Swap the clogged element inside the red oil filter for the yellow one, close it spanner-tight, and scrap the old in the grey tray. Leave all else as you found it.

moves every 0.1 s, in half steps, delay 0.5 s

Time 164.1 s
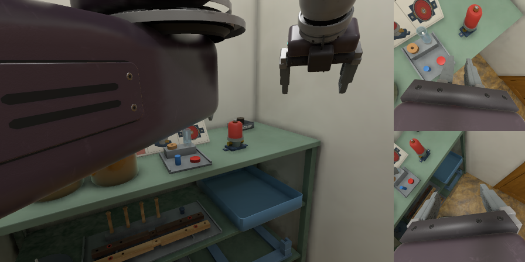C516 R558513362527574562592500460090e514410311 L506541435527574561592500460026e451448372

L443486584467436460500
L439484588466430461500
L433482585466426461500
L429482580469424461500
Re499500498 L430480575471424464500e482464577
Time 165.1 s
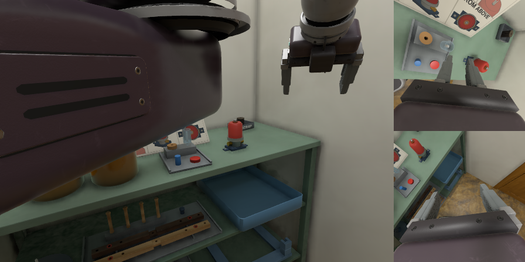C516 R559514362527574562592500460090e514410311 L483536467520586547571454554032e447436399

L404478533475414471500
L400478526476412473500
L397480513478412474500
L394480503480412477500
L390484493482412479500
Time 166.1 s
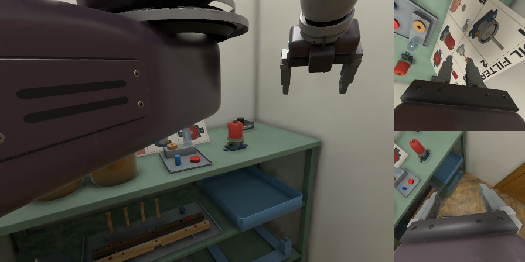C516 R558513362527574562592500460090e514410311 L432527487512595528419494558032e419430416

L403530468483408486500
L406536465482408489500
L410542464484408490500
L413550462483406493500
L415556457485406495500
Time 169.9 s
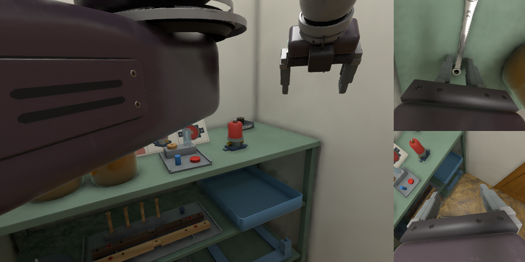C516 R558513362527574562592500460090e514410311 L346588449500600500554500416032e370476412

hold
hold
hold
L503498497500500500468
hold
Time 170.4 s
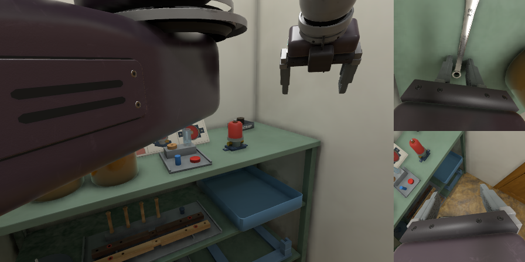C516 R558513362527574562592500460090e514410311 L346590449500600500554500416032e370480411

hold
hold
hold
hold
L500476497
L504452499500502500500
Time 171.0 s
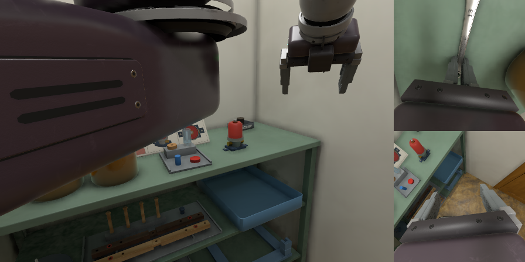C516 R558513362527574562592500460090e514410311 L346590449500600500554500416012e370479412

L519428507500506500500
L542420511499510498500
L567424519499516498500
L589438526499522498500
L599448528499524498500
L597448529500524500500
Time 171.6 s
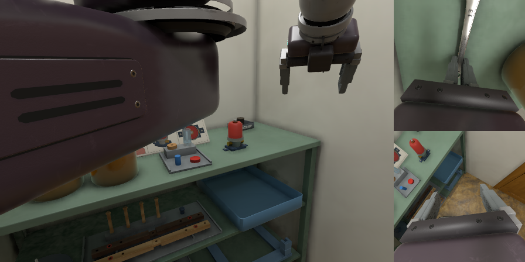C516 R558513363527574561592500460090e514410311 L348582450500600500552501415012e371470413

L597448529502524499500
L599448528500524497500
L600448529499524498500
L600448529500524500500
L599448531502524499500
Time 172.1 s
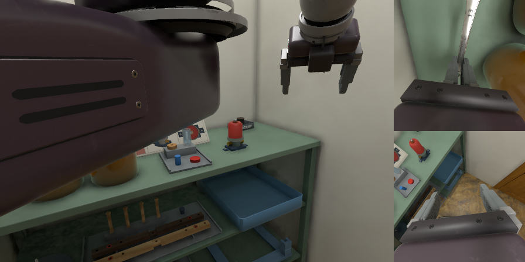C516 R558513363527574561592500460090e514410311 L370566457499600500535500407012e385453418

L599448528500524497500
L593450527500524497500
L586454526499522498500
L571462520500516500500
L550474515502512499500
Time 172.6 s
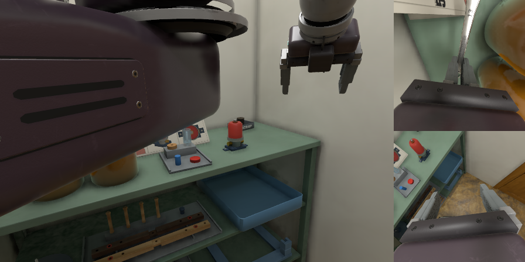C516 R558513363527574561592500460090e514410311 L396553465499600500514500401012e402443420

L525486507
hold
hold
hold
L500496497
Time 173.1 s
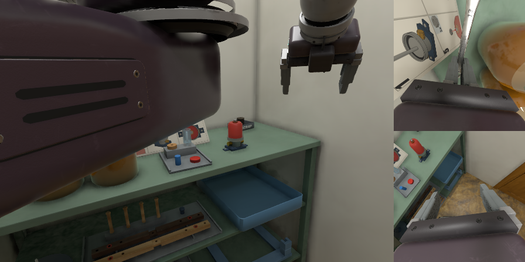C516 R559514363527574561592500460090e514410311 L416544471499600500497500400012e414439419

hold
R491498505504510505500
R473498515511526509500
R451498529517544520500
R432498538520560535500
R422500542518570548500
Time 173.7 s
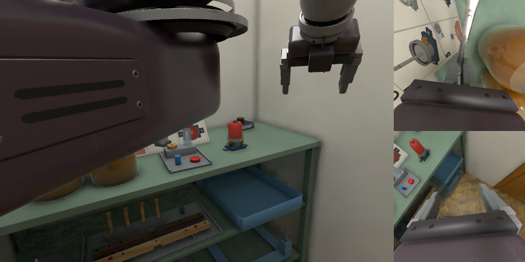C516 R558513362527574562592500460090e514410311 L417543471500600500496500400012e415439419

R421502540513574555500
R422504539507574560500
R425504536500572564500
R428504533497570564500
R431502534497572564500
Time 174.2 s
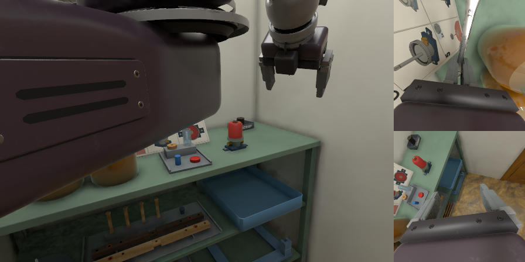C516 R549513369534572560574518436090e510408315 L417543471500600500496500400012e415439419

R438502530499576559500
R446500529503578556500
R451498527509580553500
R454496524511582552500
R459496523509582550500
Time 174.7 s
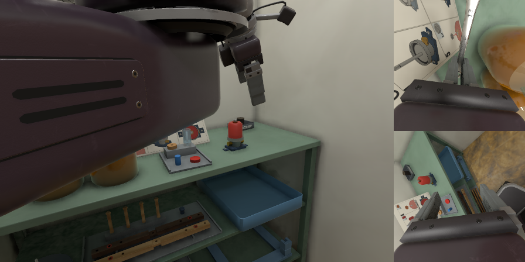C516 R529515379527587541501543410090e503403325 L417543471500600500496500400012e415439419

R462498523507582550500
R463498524507582550500
R464496523507582550500
R466496522505582551500
R466496519502580554500
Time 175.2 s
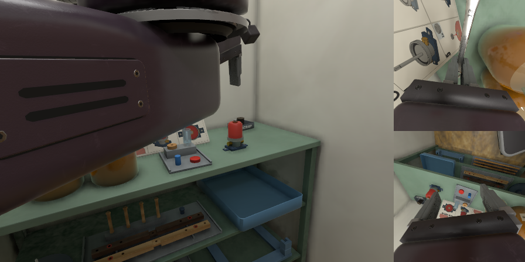C516 R514515387507594533424526441090e503399336 L416543471500600500496500400012e415439419

R467496521501580555500
R469496522501580555500
R469496522499578557500
R469494519496576559500
R470494518495574561500
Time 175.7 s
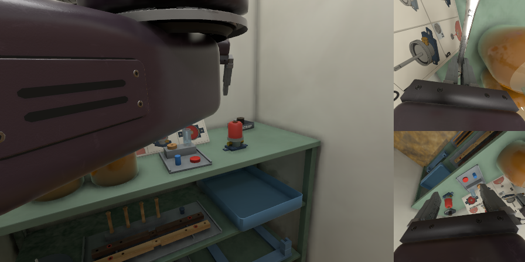C516 R503515394490591540404481519090e502401339 L416543471500600500496500400012e415439419

R472494519493572562500
R472494519491572566500
R472494519490570567500
R472494519488566569500
R470494518487564570500
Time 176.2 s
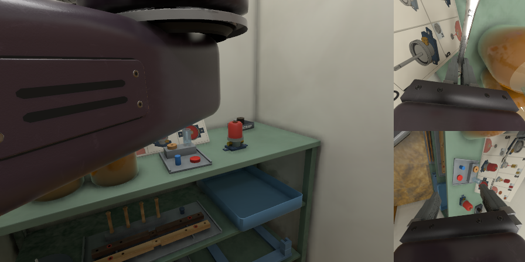C516 R494515399478584549451447569090e502403342 L416543471500600500496500400012e415439419

R473494518487560570500
R475494517487556570500
R479494513487546562500
R485494508490532546500
R493496504495520528500
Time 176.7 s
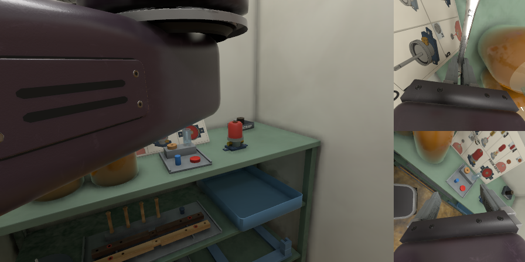C516 R485514406465571561543455578090e501408348 L417543471500600500496500400012e415439419

R497498500498508513500
hold
hold
hold
hold
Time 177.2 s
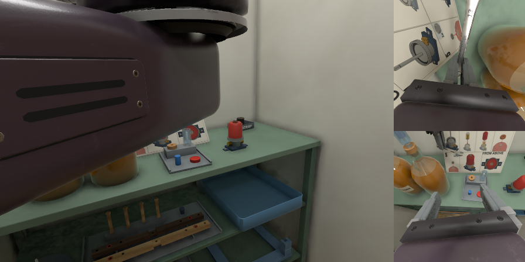C516 R479513410459559569584495554090e501411352 L417543471500600500496500400012e415439419

R502498496
R502498493
hold
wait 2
B501500499
B506496499
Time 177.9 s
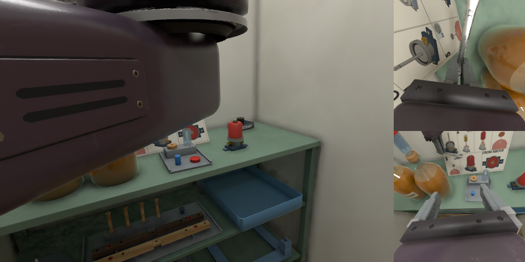C516 R479513410458558570586501551090e501412353 L416543471500600500496500400012e415439419

B513490499
B521483499
B528478498
B535473498
B541468498
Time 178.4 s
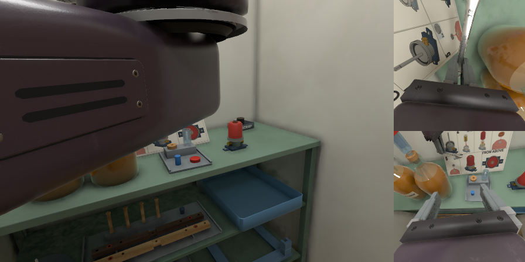C516 R479512410458558570586500551090e501412353 L417543471500600500496500400012e415439419

B546464498
B550462497
B553459497
B555457497
B556457497
